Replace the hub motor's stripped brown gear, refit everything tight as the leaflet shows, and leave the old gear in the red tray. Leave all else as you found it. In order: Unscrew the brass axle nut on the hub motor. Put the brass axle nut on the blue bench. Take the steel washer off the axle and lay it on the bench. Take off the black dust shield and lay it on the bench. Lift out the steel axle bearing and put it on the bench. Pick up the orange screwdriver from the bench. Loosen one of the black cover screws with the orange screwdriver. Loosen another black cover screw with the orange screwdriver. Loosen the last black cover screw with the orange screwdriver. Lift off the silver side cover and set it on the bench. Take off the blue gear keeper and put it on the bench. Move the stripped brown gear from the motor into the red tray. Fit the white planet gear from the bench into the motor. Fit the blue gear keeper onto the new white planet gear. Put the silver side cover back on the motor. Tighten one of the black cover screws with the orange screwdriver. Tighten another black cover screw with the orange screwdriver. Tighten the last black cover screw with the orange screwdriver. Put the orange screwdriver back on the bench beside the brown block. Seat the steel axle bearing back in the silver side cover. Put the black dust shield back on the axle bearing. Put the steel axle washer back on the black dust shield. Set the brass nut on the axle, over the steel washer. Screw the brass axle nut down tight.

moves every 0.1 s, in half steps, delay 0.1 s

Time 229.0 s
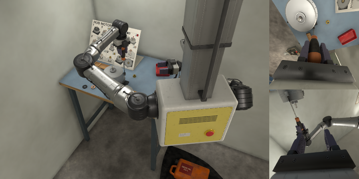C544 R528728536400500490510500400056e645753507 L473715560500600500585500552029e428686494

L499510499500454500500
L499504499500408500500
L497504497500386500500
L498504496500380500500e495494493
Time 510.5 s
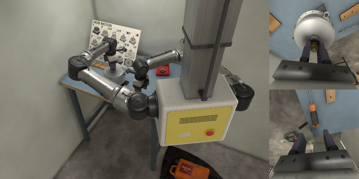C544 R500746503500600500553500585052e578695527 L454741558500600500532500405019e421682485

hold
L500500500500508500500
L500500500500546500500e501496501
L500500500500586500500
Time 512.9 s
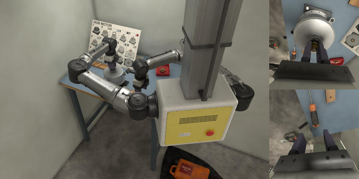C544 R500746503500600500553500585052e578696527 L454741558500600500549500587019e420688484

hold
hold
L500500500500504500511
hold
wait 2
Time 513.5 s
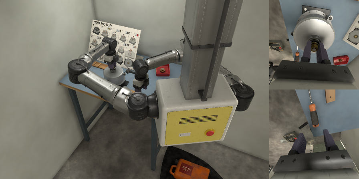C544 R500746503500600500553500585052e579696527 L454741558500600500551500586027e420688484

hold
hold
L500498500
L500494500
L500486500
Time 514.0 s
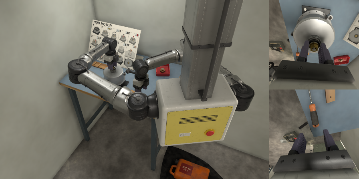C544 R500746503500600500553500585052e578696527 L454741558500600500552500586030e420688484

L500478500
L501466493500500500520e498480493
L506448481
L511436464
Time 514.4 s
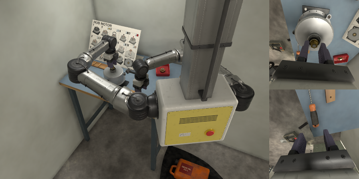C544 R500746504500600500553500585052e579696527 L454735557500600500552500586030e420684483

L520434445
L524440430
L526444424
L522454428e481482458
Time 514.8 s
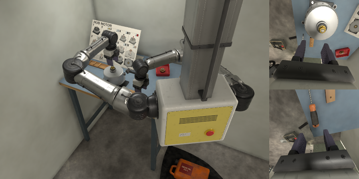C544 R500746503500600500553500585052e579696527 L458722545500600500552500586050e415680474

L520466440
L514480461
L508492483
hold
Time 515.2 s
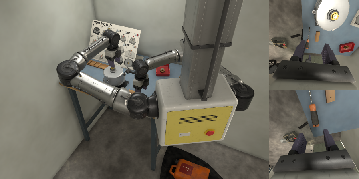C544 R500746503500600500553500585052e579695527 L462716534500600500552500586050e413679469

hold
hold
hold
hold
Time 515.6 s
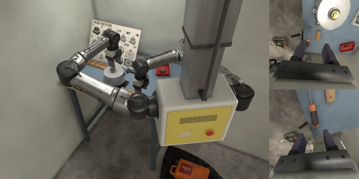C544 R500746503500600500553500585052e578695527 L462716535500600500552500586050e413679470

hold
hold
hold
hold
